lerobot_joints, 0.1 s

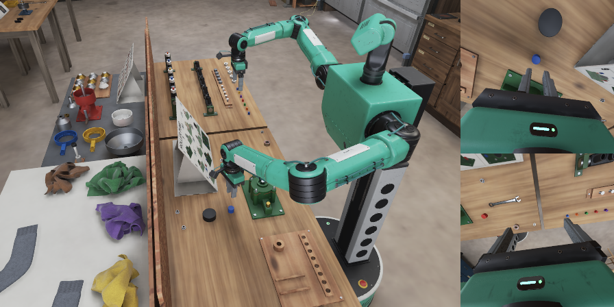R joints 1 103 4 114 104 -89 25, 436 -504 294, 0 0 -100, 0 -100 0, 110. L joints 93 22 -108 93 -90 73 -92, 593 59 105, 2 2 -100, 30 -95 -1, 24. Torso joints 692. Base. Camera 818 1016 1083, -17 -76 -62, -98 22 1
{"right_j1.pos": 1.1, "right_j2.pos": 102.9, "right_j3.pos": 4.2, "right_j4.pos": 114.5, "right_j5.pos": 103.9, "right_j6.pos": -89.3, "right_j7.pos": 24.7, "right_grip.pos": 100, "left_j1.pos": 92.9, "left_j2.pos": 22.0, "left_j3.pos": -108.5, "left_j4.pos": 93.0, "left_j5.pos": -89.7, "left_j6.pos": 73.2, "left_j7.pos": -91.6, "left_grip.pos": 22, "t1.pos": 692.3, "forward.pos": 0.0, "left.pos": 0.0, "turn_left.pos": 0.0}

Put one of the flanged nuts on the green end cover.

{"right_j1.pos": 1.1, "right_j2.pos": 102.8, "right_j3.pos": 4.1, "right_j4.pos": 114.5, "right_j5.pos": 103.8, "right_j6.pos": -89.3, "right_j7.pos": 24.7, "right_grip.pos": 100, "left_j1.pos": 91.4, "left_j2.pos": 20.2, "left_j3.pos": -109.6, "left_j4.pos": 84.4, "left_j5.pos": -90.0, "left_j6.pos": 71.6, "left_j7.pos": -94.4, "left_grip.pos": 22, "t1.pos": 693.3, "forward.pos": 0.0, "left.pos": 0.0, "turn_left.pos": 0.0}
